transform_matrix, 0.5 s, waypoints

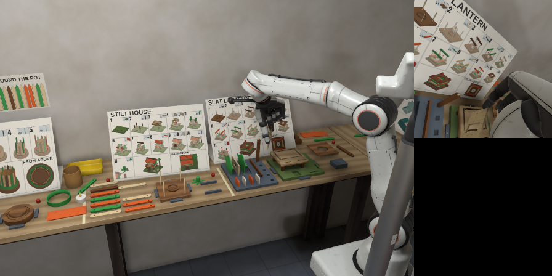R 602 168 199, -14 -21 -97, 82 -57 0, 58, tips 21 12 177, 21 119 178, 9 64 89, -14 60 79, -31 60 72. Base. Camera -592 793 871, 85 -25 -46, -29 -96 -1
matrix: 0.556 0.819 -0.141 0.602 0.793 -0.573 -0.206 0.168 -0.249 0.002 -0.968 0.199; gripper: 0.058; thumb: 0.021 0.012 0.177; index: 0.021 0.119 0.178; middle: 0.009 0.064 0.089; ring: -0.014 0.060 0.079; little: -0.031 0.060 0.072
base: 0.000 0.000 0.000

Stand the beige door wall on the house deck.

matrix: 0.797 0.564 -0.215 0.593 0.545 -0.826 -0.147 0.123 -0.260 0.000 -0.966 0.199; gripper: 0.043; thumb: 0.022 0.034 0.176; index: 0.023 0.097 0.176
